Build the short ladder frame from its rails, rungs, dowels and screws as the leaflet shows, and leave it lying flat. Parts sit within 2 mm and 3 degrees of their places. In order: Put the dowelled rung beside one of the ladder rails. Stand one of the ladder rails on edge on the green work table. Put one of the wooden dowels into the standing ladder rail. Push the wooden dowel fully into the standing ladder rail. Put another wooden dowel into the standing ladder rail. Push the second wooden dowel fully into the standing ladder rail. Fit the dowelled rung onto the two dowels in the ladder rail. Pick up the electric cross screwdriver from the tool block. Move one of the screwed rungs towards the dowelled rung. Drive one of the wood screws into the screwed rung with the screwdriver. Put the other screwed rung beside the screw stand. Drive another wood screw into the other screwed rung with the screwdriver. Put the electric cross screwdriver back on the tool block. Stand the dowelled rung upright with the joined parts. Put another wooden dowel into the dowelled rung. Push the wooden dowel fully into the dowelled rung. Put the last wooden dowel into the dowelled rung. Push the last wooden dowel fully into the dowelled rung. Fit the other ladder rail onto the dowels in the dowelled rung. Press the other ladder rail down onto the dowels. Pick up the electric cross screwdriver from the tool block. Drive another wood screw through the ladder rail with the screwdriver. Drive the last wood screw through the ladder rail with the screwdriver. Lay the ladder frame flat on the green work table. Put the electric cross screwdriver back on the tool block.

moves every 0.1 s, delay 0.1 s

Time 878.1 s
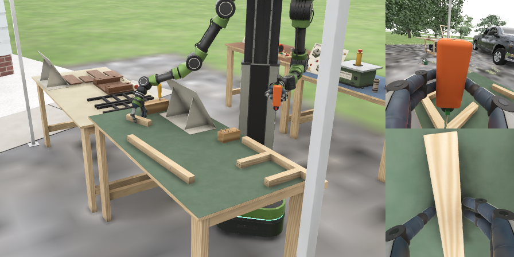C522 R415742897500600501562500578042t500470645i512529647m488529647e504650910 L613668786485509402401502515035t500527645i512475646m488475645e671655919

Rt500505500i500495500m500494500
Rt500505500i500495500m500494500
Rt500499500i500495500m500499500
Rt500503499i500498499m500497499
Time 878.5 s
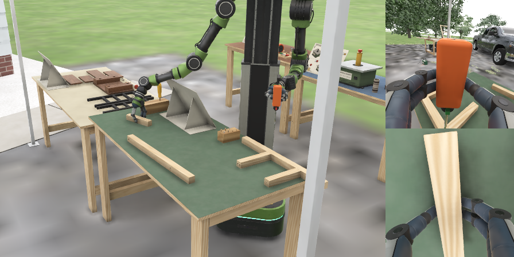C522 R415742897500600501562500578033t500474645i512524647m488524647e505650910 L613668786485509402401502515035t500527645i512475646m488475645e671655919

Rt500508498i500495498m500493498
Rt500513496i500492497m500491497
Rt500513496m500491497
Ri500491498m500490497
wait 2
R500488501
R501477501
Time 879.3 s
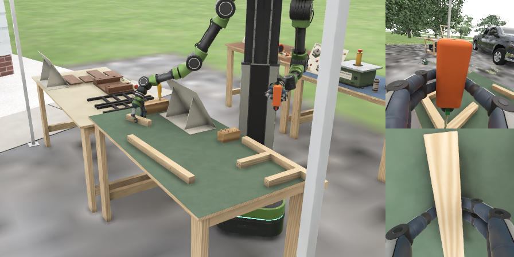C522 R415742897500600501562500578031t500475645i512524647m488524647e505650910 L613668786485509402401502515035t500527645i512475646m488475645e671655919

R500468501
R502468501
R501476500
hold
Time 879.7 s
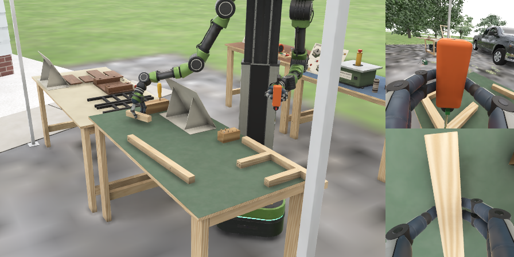C522 R415732897500600501562500578031t500475645i512524647m488524647e509652910 L614668786485509402401502515035t500527645i512475646m488475645e671655919

hold
hold
hold
hold
